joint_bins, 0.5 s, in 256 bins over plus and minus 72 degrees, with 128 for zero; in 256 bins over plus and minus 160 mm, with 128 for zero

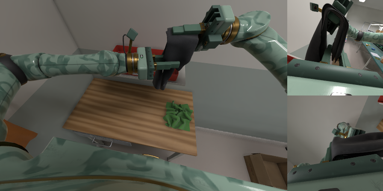R joints 70 36 -58 95 -48 67 -17, 419 -10 1410, -28 96 0, 35 10 -93, 5. L joints 73 47 -85 123 116 1 140, 405 -25 1328, 25 -97 0, -97 -25 1, 21. Torso joints 527. Base. Head 11 54. Camera 92 14 1555, 57 12 -81, 20 -98 0

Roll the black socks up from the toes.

128 128 128 128 128 128 128 13 128 128 128 128 128 128 128 50 128 128 128 128 128 128
